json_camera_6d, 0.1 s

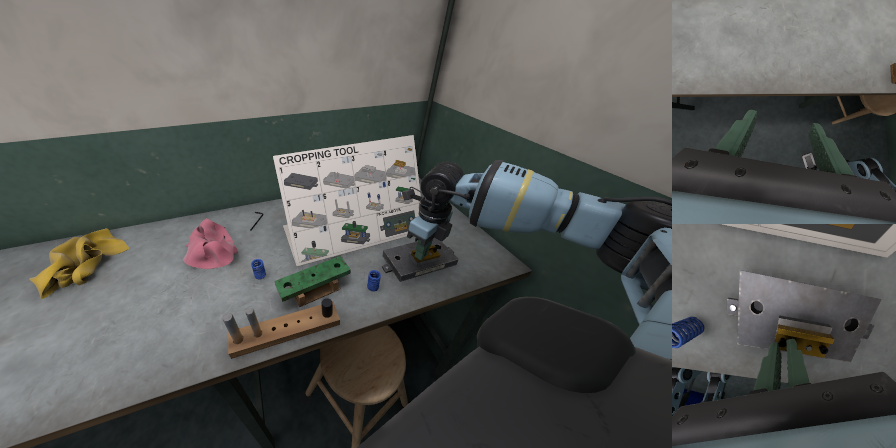R 223 75 670, 0 78 63, 73 -43 53, 9. L -469 282 285, -5 40 92, 99 -6 8, 68. Base. Head -32 39. Camera 545, 0 -78 -63
{"right": {"position": [0.223, 0.075, 0.670], "rotation": [-0.680, -0.459, 0.572, 0.733, -0.430, 0.527], "gripper": 0.009}, "left": {"position": [-0.469, 0.282, 0.285], "rotation": [-0.090, -0.916, 0.392, 0.995, -0.063, 0.080], "gripper": 0.068}, "base": [0.000, 0.000, 0.000], "head": [-0.558, 0.682]}

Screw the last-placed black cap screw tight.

{"right": {"position": [0.222, 0.075, 0.670], "rotation": [-0.604, -0.499, 0.621, 0.797, -0.382, 0.468], "gripper": 0.000}, "left": {"position": [-0.469, 0.282, 0.285], "rotation": [-0.090, -0.916, 0.392, 0.995, -0.063, 0.080], "gripper": 0.068}, "base": [0.000, 0.000, 0.000], "head": [-0.557, 0.682]}
